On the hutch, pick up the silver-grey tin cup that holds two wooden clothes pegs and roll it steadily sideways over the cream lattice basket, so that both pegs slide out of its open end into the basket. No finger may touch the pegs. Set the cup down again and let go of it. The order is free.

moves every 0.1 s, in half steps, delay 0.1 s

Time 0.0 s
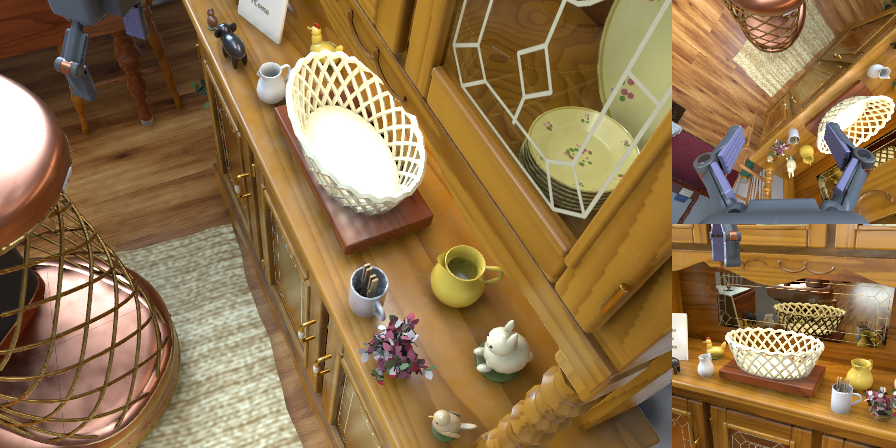C557 R442633389500600500536500593096e386560400

hold
R504504499497496500500
R513512496492488503500
R523522494487478504500
R531528494482472504500
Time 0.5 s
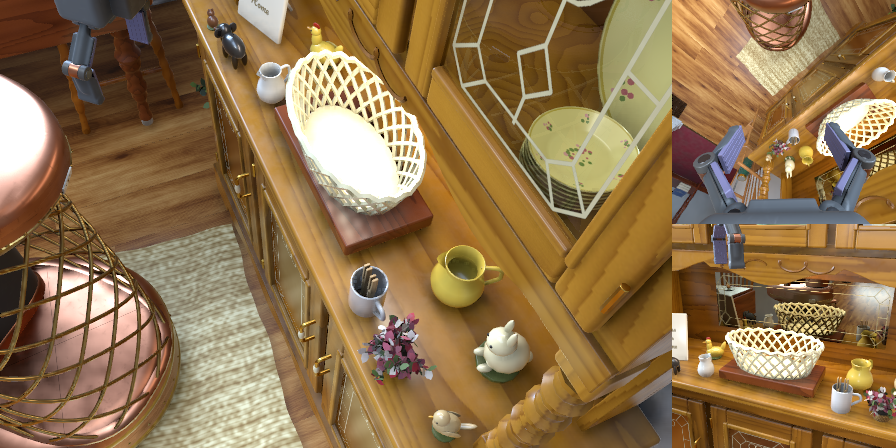C557 R445635388498600495528505596096e389561402

R532532493479468504500
R535536493479466504500
R535540490479466504500
R534540491479468504500
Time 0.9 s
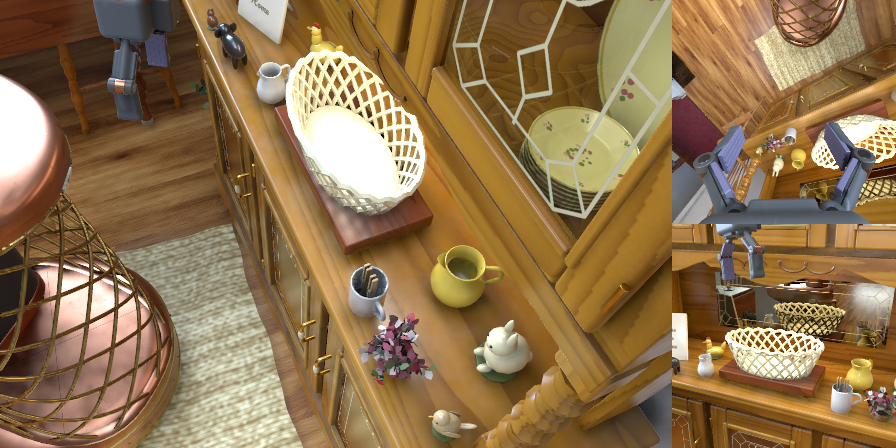C557 R452643386497598479504521598096e398565408

R534540491479468504500
R535540493480466503500
R532544493479466504500
R531544491479466504500
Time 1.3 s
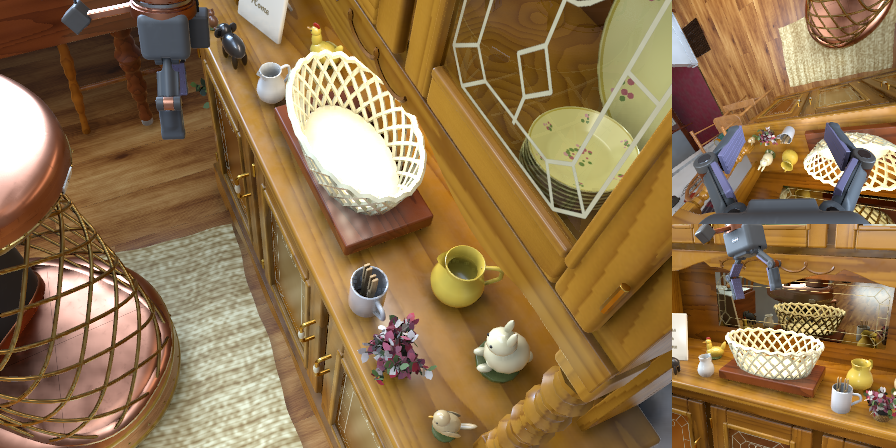C557 R459652385500594465480535592096e405571415

R534546491479468504500
R534544491480468503500
R534546494480466503500
R531546494479466504500
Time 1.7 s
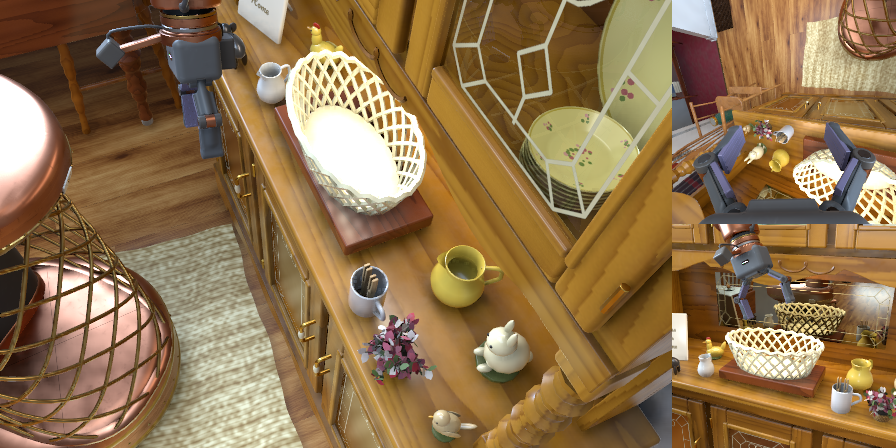C557 R467661383507588452459546579096e411578422

R531546494479466504500
R534546494480466503500
R532546493480466503500
R532548493479466504500
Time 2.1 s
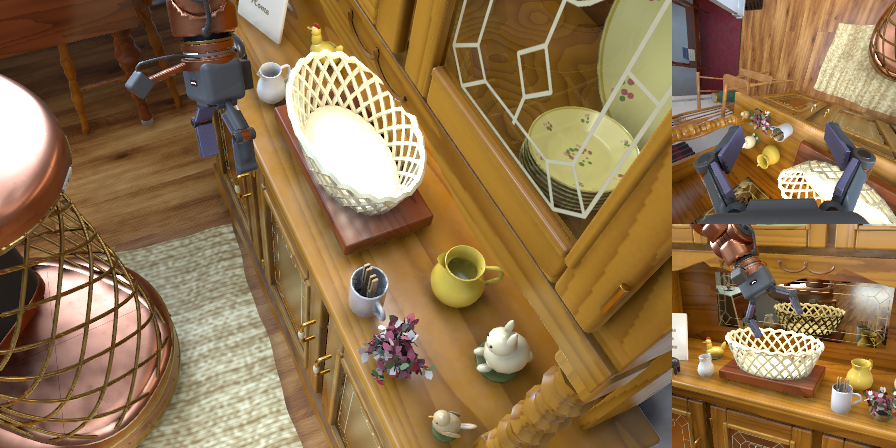C557 R474671382516580442440554559096e415587430

R530546493479466504500
R530546493480466503500
R531546494480466503500
R528546494479466504500
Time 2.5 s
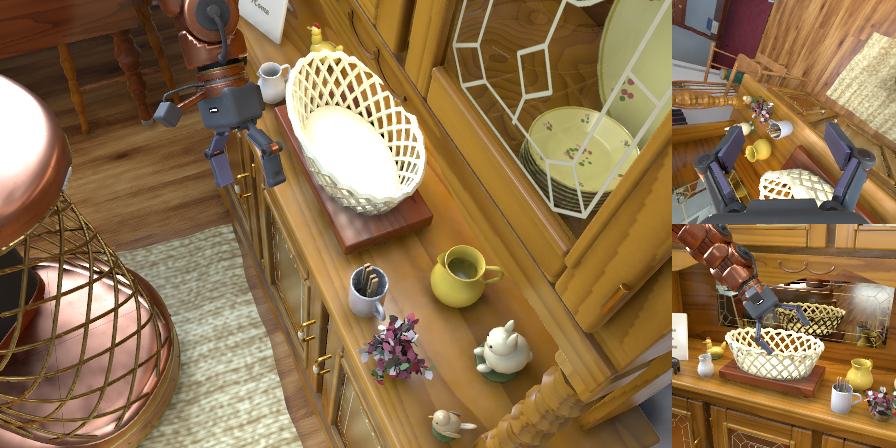C557 R480681381528571436427559534096e419598437

R528544494479466504500
R530544496482466504500
R528544494482466504500
R527542493480468506500
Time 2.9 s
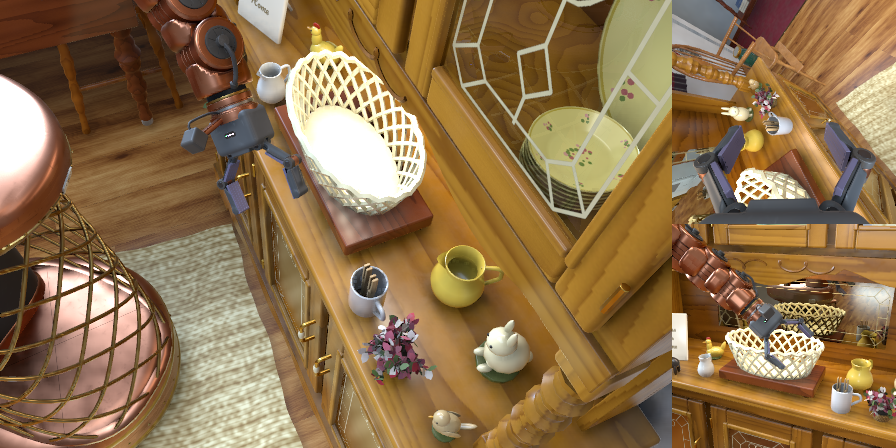C557 R487690380541563434420559506096e421611443

R527542493479466504500
R527542496479466504500
R520530497484472504500
R513518496492482503500
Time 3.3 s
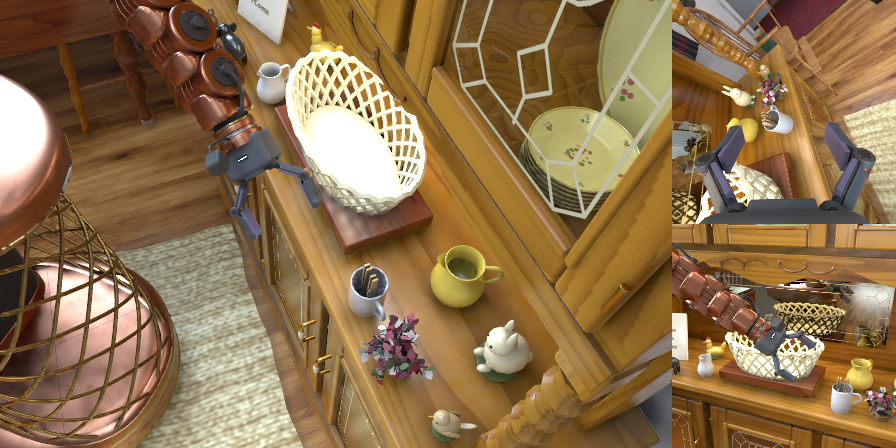C557 R492698379553555436419555480096e420627449

R507512496494488500500
R506510497494490500500
R506510497496492501500
R506508497496492501500
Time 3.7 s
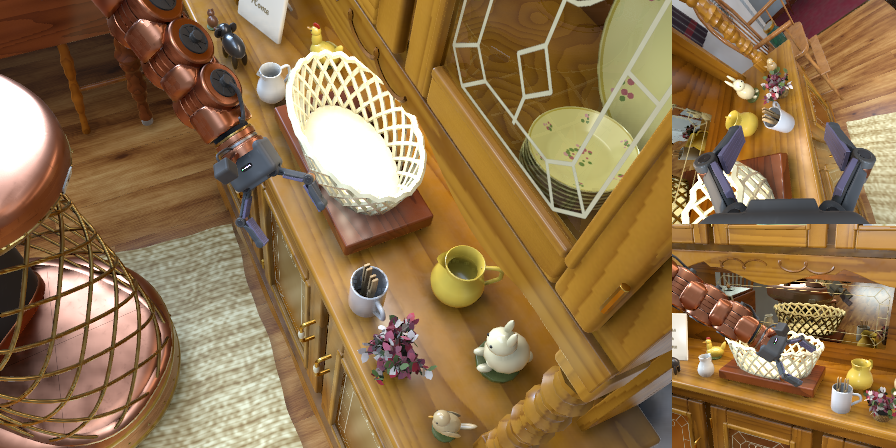C557 R494700378558553438420553471096e419633449

R507508499494492500500
R507510499494492500500
R507510499496492501500
R504506499496492501500
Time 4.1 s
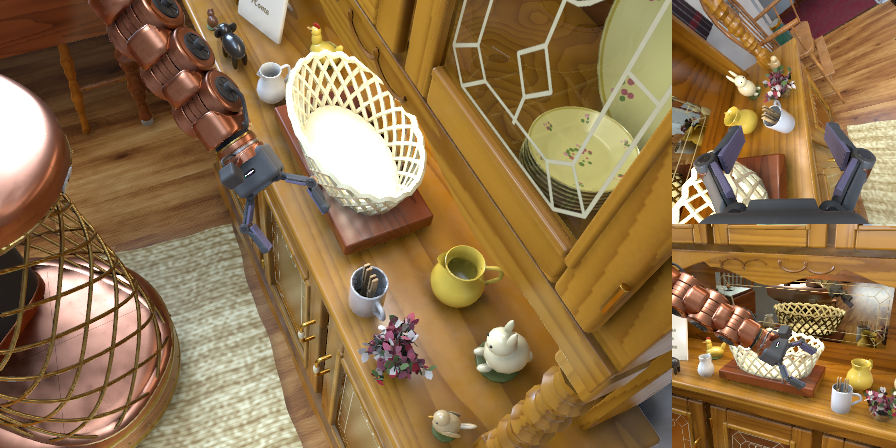C557 R495703378560552439421551465096e420636449

R504506499494492500500
R504506499494492500500
R504506499496492499500
R504506499497492500500
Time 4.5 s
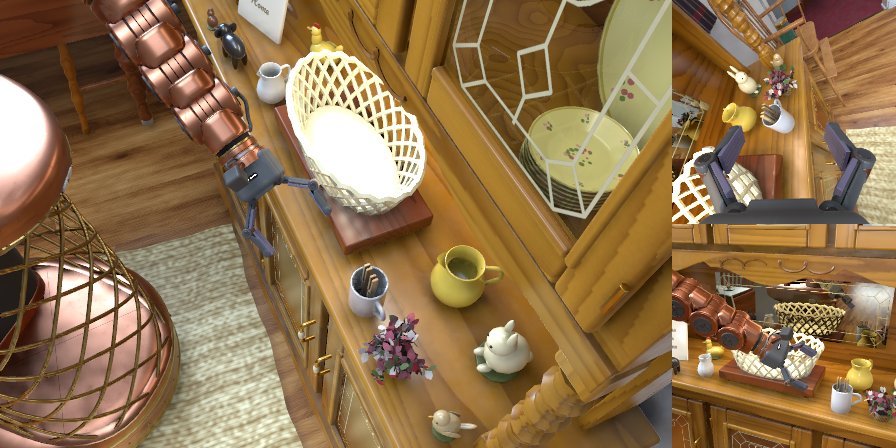C557 R496704378562550440422549460096e420638449

R504508499497492500500e507502496
R504506499497492500500e516492493
R506508500497492500500
R504510499496492501500
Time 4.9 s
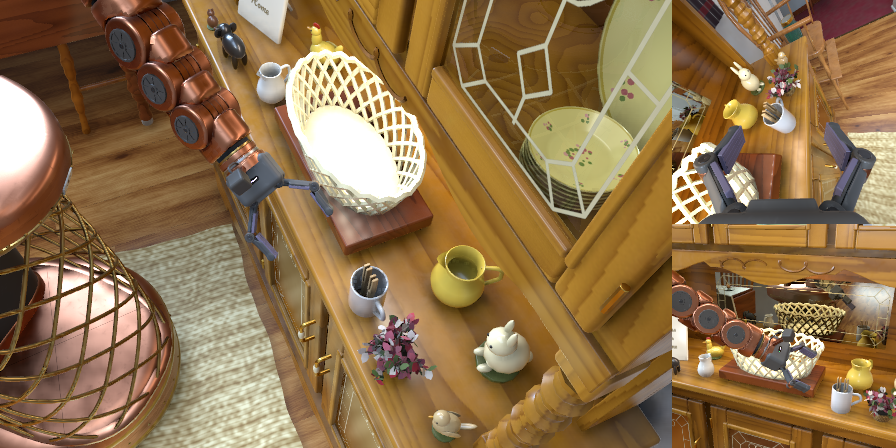C557 R497705378566549442425548455096e423637448

R510516496489484503500
R518526496482474504500
R521532496480468506500
R523526497480466506500
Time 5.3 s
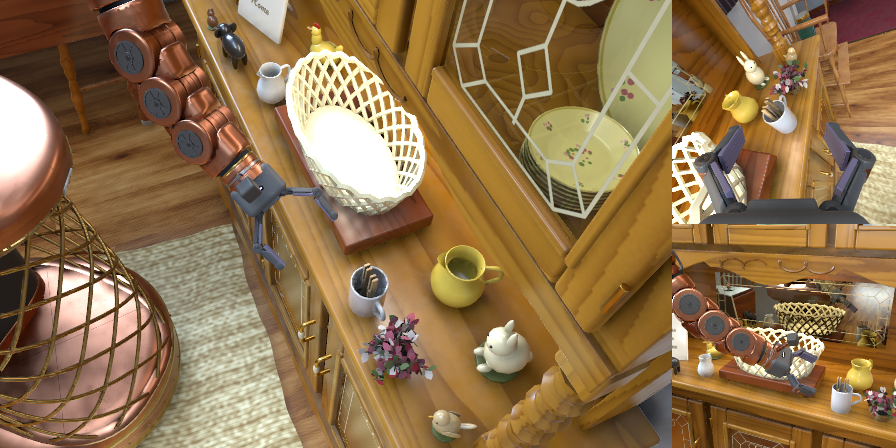C557 R501710377573545449432539438096e430637441

R518522499483470503500
R513518499486478503500
R507510499492486500500e506518494
R503504497497494500500
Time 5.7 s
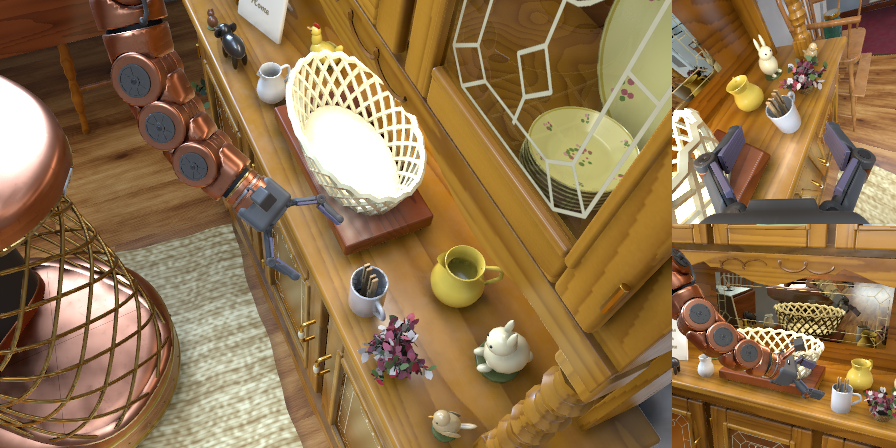C557 R504713377580542457442531424096e434641437

hold
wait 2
R500498500
hold
R499496499
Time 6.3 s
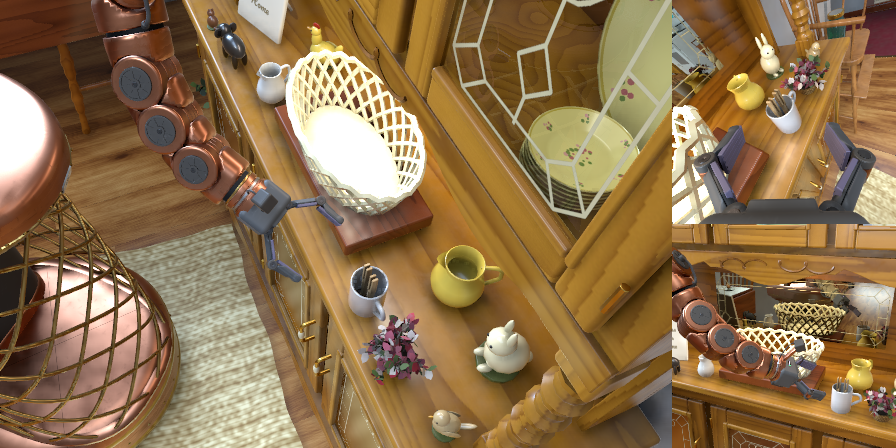C557 R504714377580542458443531424096e434641437

R500496497
hold
hold
hold
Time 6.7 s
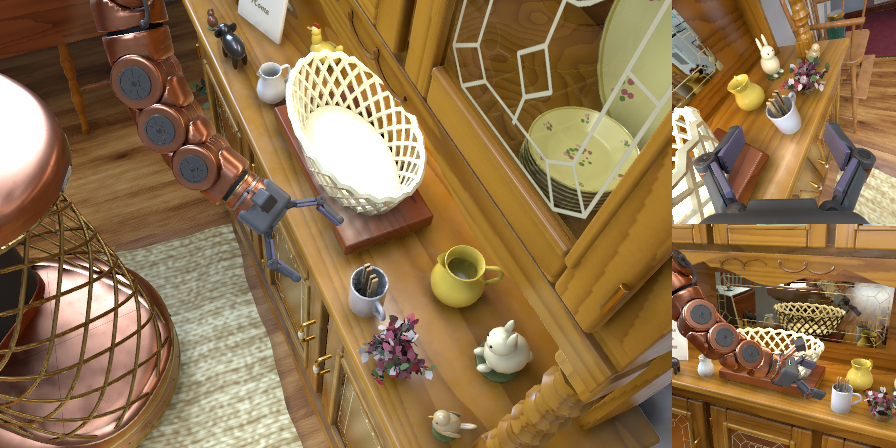C557 R504713376580542457443531424096e434640437

R514512497494498503500
R530526493487496507500
R542538488482492510500
R547544487479490513500
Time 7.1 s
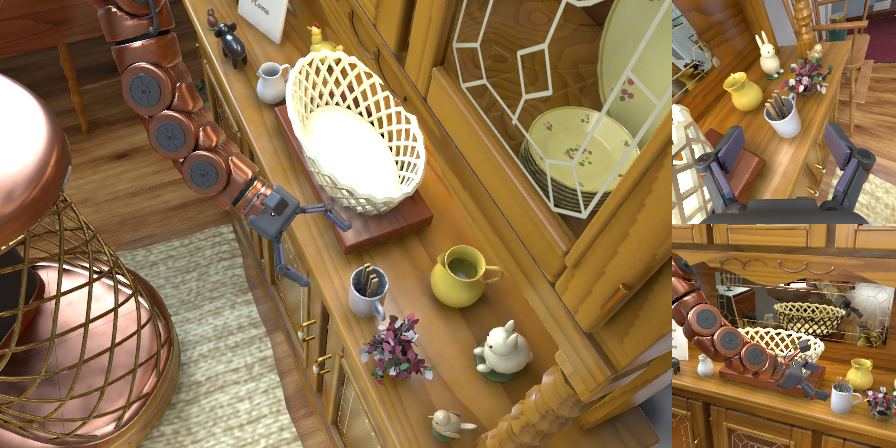C557 R508716375579542456443525421096e435644437

R551546483475488514500
R551544483475488514500
R548538483482490510500
R544534481489492509500e572490433
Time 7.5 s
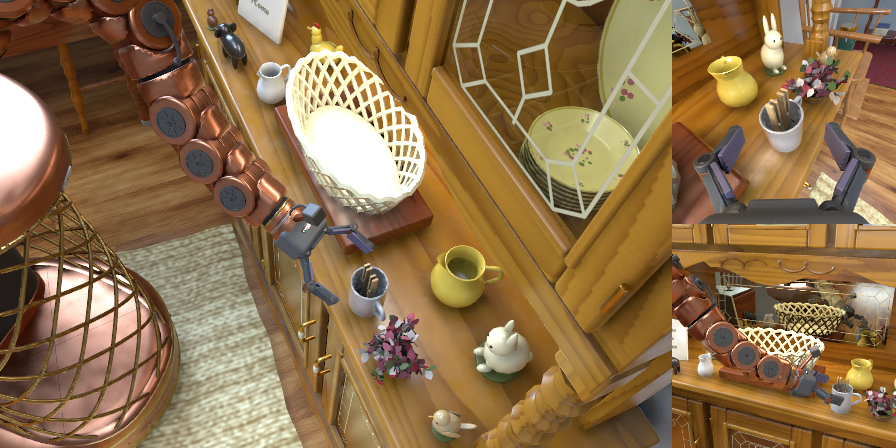C557 R520726371578541454448503415096e442655428

R535526484494494506500e561492442
R527520487e541496456
R517510491e514504477
R504504499e501504493
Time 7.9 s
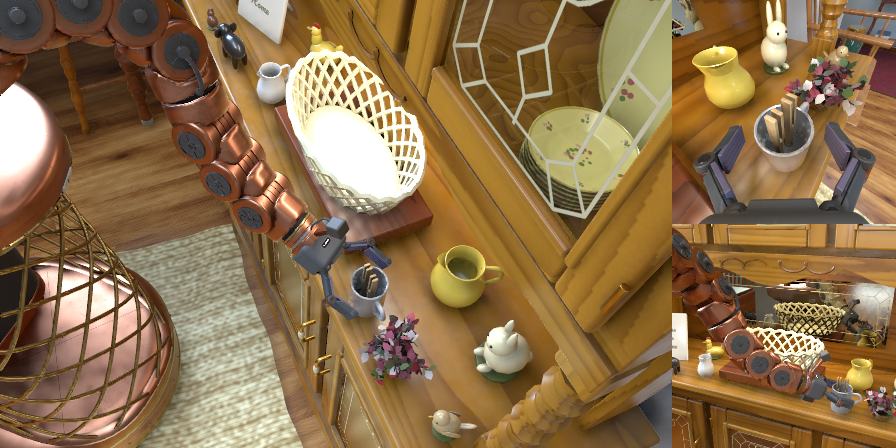C557 R525730368578542454449500414096e451654419

hold
hold
hold
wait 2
R500502503
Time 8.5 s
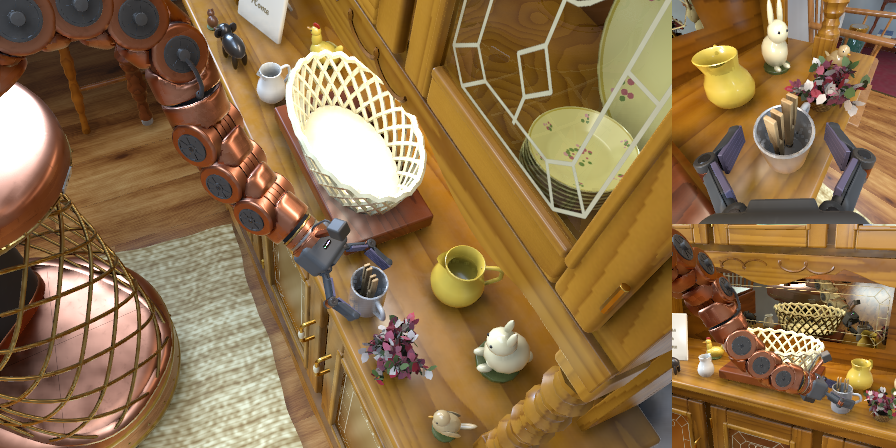C557 R525730368578542455450500413096e450654419

hold
hold
hold
R500500500500500500460
R499500499500500500460
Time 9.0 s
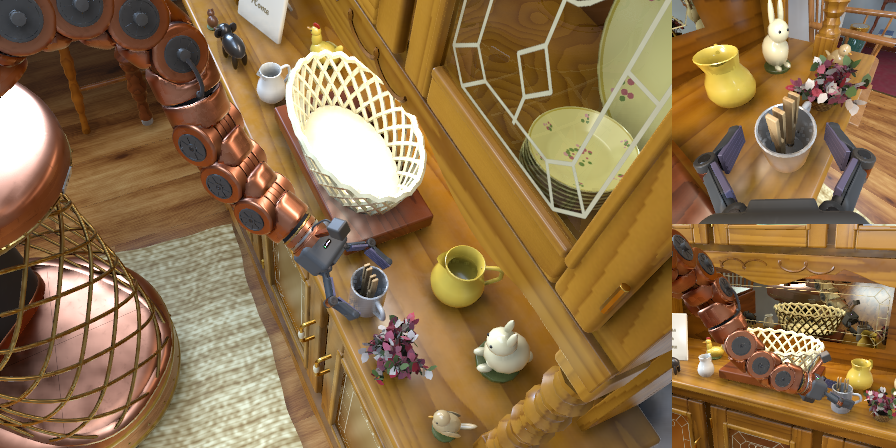C557 R525731369578542455450500413096e450654419

R499500499500500500460
R500500500500500500460
R500500500500500500460
R500500500500500500460
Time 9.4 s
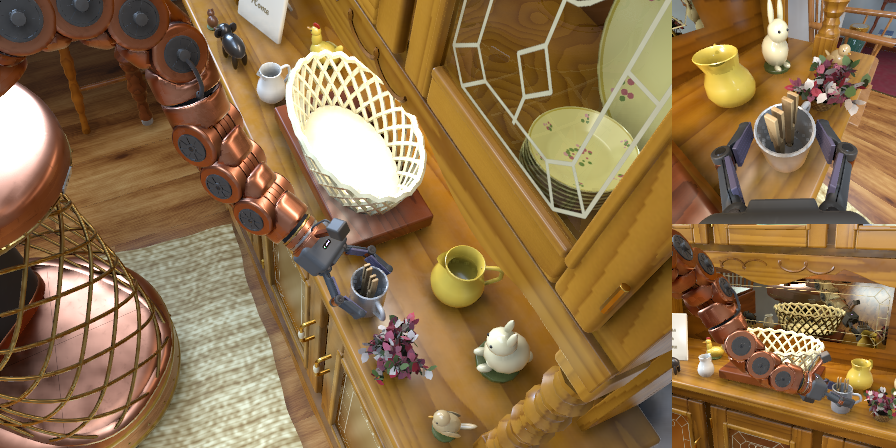C557 R525731369578542455450500413069e450654419

R500500500500500500460
R500500500500500500460
R500500500500500500490
R500500500500500500490
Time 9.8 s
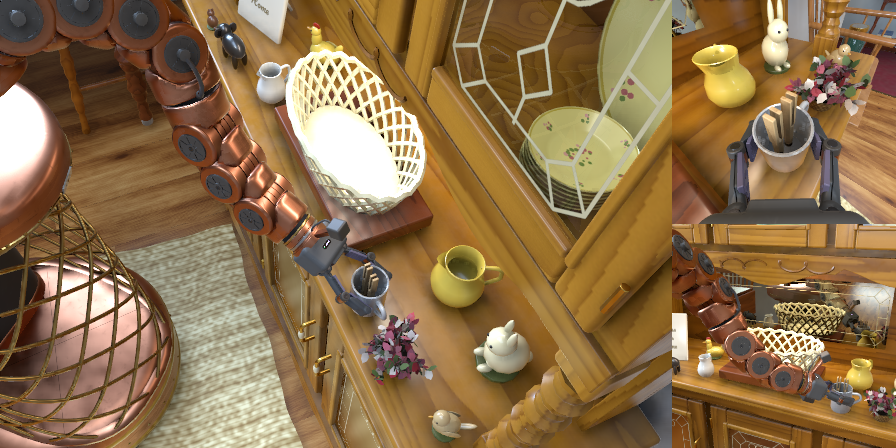C557 R525731369578542454450500413057e450654419

R500496500500500500490
R500482500
R500462500
R500434500
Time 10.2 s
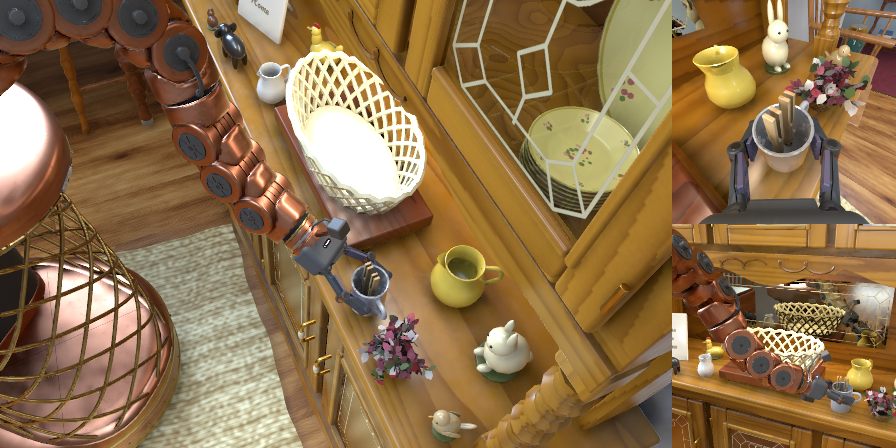C557 R525728369578542455450500413057e449652421

R501410501499500499500
R499400501
R497400503497502497500
R494404509
